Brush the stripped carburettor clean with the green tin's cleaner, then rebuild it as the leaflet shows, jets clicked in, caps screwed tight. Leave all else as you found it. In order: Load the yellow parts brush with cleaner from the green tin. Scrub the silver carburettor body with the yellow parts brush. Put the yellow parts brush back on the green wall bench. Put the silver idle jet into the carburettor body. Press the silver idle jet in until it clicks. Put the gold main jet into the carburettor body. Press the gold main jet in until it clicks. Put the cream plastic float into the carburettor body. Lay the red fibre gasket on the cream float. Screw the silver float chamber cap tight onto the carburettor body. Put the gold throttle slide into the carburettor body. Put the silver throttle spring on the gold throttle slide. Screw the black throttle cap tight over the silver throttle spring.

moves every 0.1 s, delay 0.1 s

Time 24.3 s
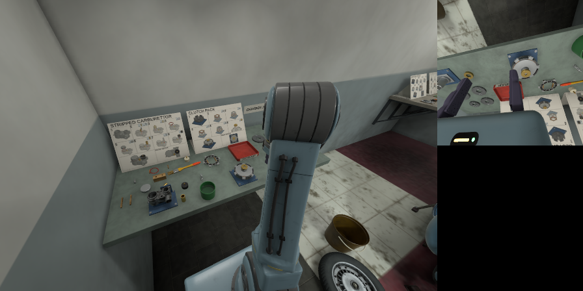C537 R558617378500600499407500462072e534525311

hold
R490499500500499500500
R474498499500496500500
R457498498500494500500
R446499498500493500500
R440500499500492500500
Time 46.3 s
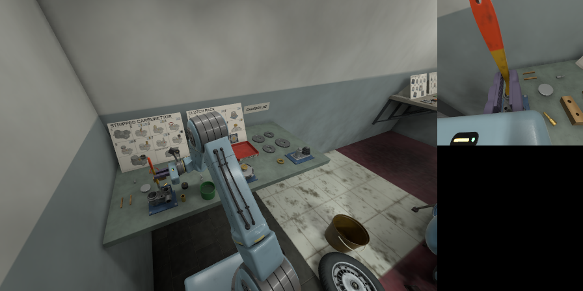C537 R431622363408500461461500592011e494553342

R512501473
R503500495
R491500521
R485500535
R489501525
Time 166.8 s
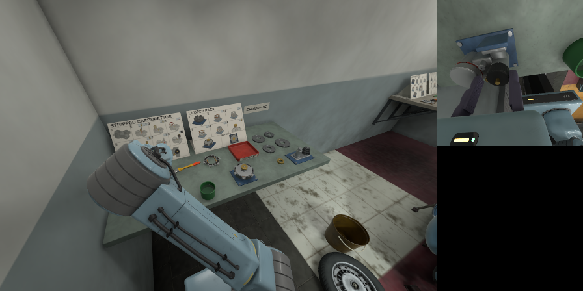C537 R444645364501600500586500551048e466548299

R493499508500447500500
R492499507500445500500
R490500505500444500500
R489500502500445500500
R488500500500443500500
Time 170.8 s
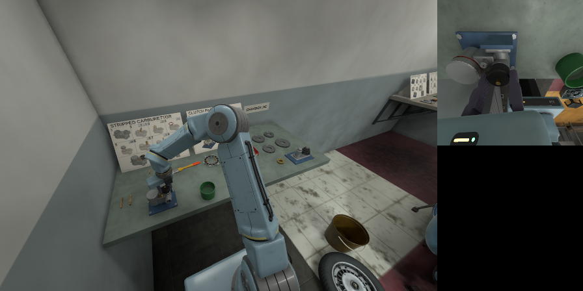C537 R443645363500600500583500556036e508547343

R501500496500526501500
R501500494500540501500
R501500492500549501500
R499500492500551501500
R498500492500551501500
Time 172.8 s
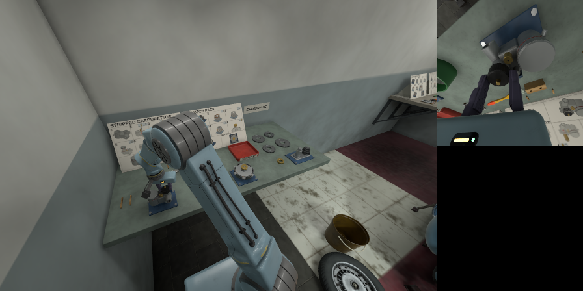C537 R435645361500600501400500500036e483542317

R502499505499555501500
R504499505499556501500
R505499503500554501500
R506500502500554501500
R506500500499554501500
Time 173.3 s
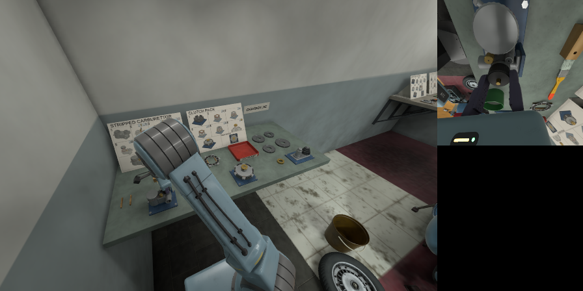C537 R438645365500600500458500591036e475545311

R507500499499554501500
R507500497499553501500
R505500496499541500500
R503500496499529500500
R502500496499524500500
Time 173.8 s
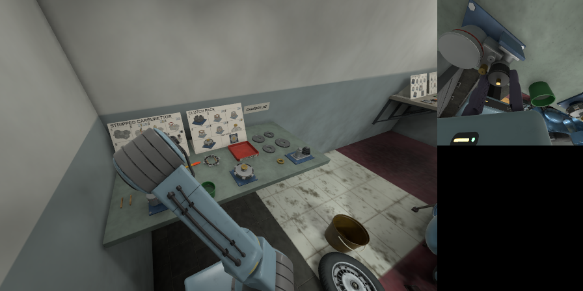C537 R442645365500600500535499594036e471546305

R501500496499524500500
R502500495499524501500
R502500494499524501500
R501500494499524500500
R501500494499523500500
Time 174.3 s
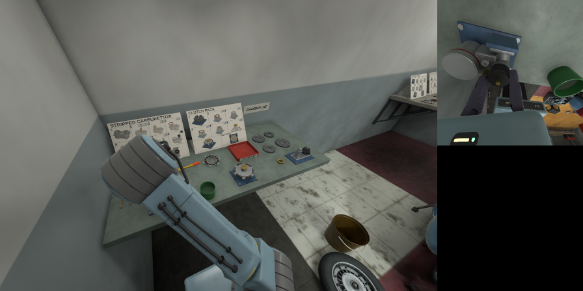C537 R443645364500600501574500567037e467548300

R500500495499514500500
hold
hold
R500500500500500500500
hold
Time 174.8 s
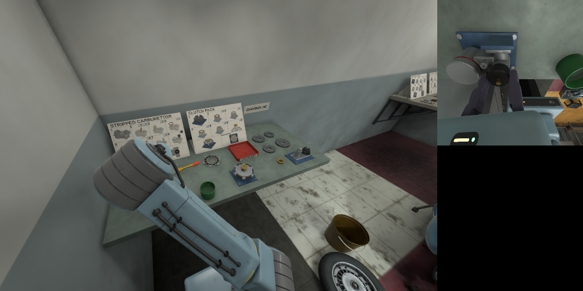C537 R444645364500600501582499558036e466548299

hold
hold
R500500499500500500510
R500500498500500500507
R499501497499501500500
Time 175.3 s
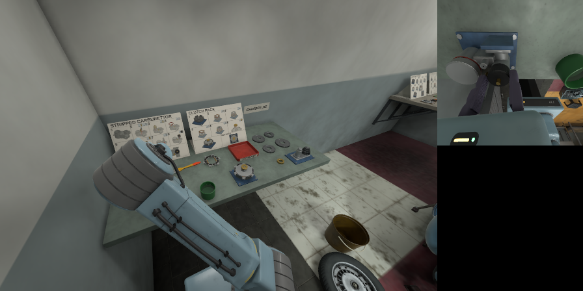C537 R444645364500600501582499558046e466548299

hold
hold
hold
R499495499500490500500
R499490500500480500500
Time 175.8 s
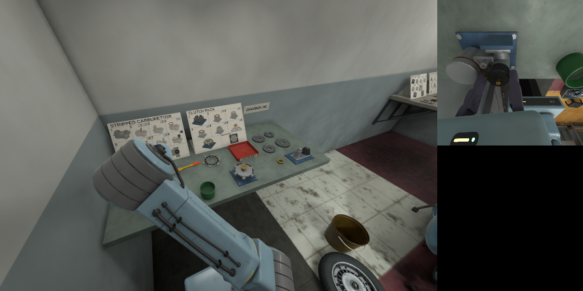C537 R444644364501600500579499562043e467548299

R498488501500468501500
R497489502500457501500
R496488503500453500500
R497490504500451500529
R498493504500452500500
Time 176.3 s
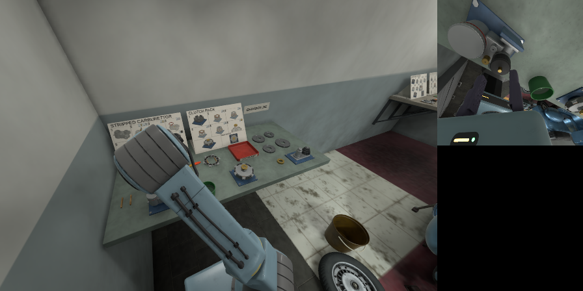C537 R442639365500600500513500599044e475542305

R498492504500451500500
R497492504501450500500
R497492504501450500500
R498492504500452500500
R498493504500452499500
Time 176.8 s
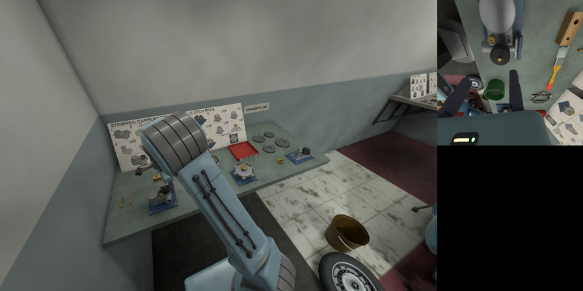C537 R441634367499600500427499569072e483539312

R498493504501452499500
R497492503501451500500
R497492503500451500500
R497493503500452500500
R497494504500452500500
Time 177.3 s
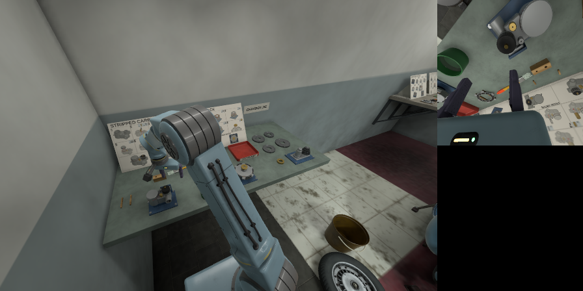C537 R440631369499600500400499492072e488539316

R498494504501452500500
R498493504501451500500
R498492503501451499500
R498493503500451499500
R497494503500451500500
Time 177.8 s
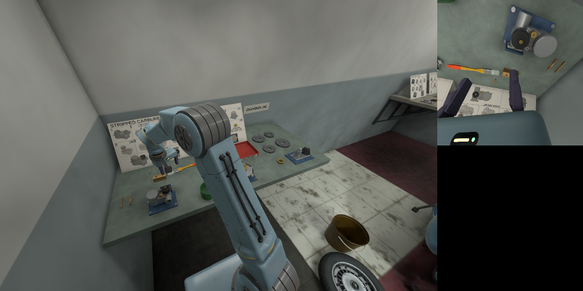C537 R438627371500600500447499415072e493539322

R498494504500452500500
R498493504501452500500
R497493504501451500500
R498493503500450500500
R498494504500452500500
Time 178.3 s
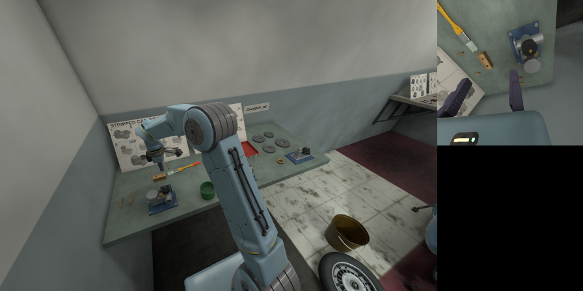C537 R437623373500600499546499411072e498540328

R498494504500453500500
R497494503501452499500
R497494504501451500500
R498494504500451500500
R498494504500451499500
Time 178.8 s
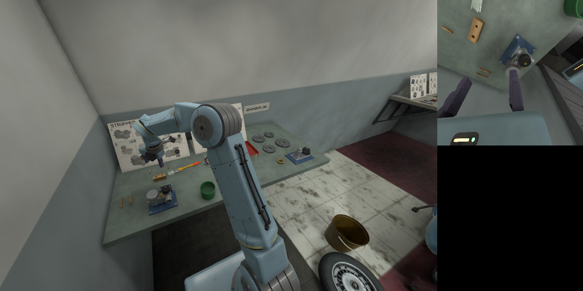C537 R436620375500600500596500473072e501542332

R497495503500452499500
R498496503500455500500
R499497503500464500500
R499499502500476500500e507507512
R498500501500486500500e507508513
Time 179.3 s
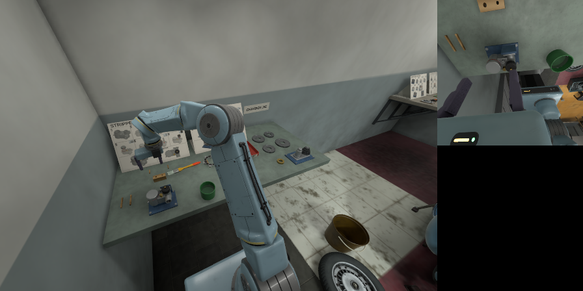C537 R434617376500600500586500550072e503544337

hold
hold
hold
hold
hold
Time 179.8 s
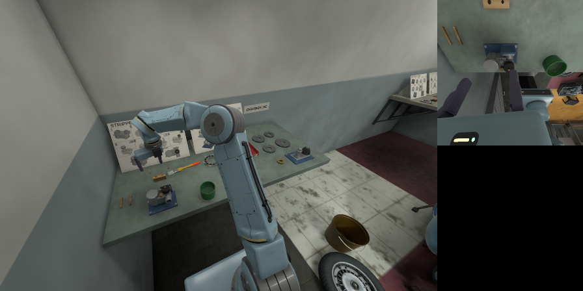C537 R434617377500600500582500557072e505546340

hold
hold
hold
hold
hold
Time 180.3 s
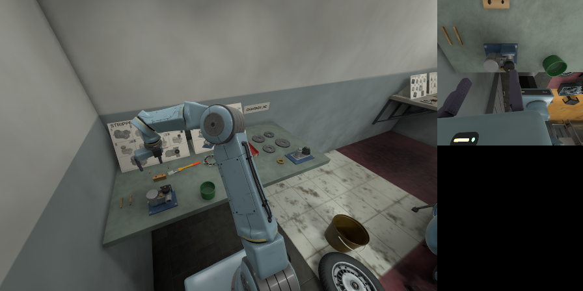C537 R434617377500600500582500557072e505546340

hold
hold
hold
hold
hold
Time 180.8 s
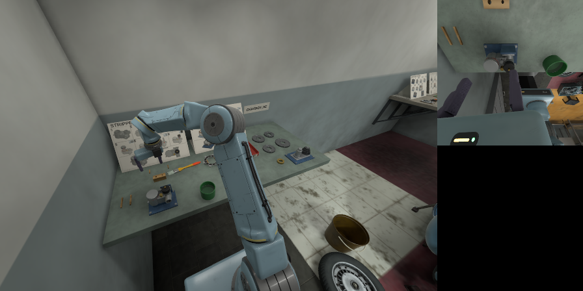C537 R434617377500600500582500557072e505546340

hold
hold
hold
hold
hold
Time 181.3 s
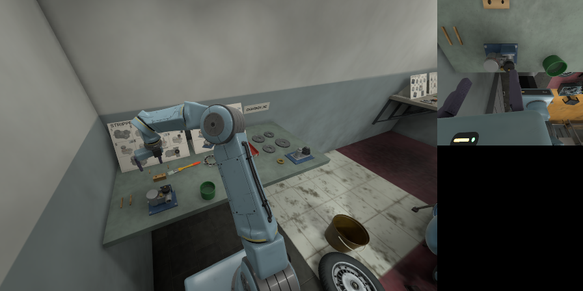C537 R434617377500600500582500557072e505546340

done
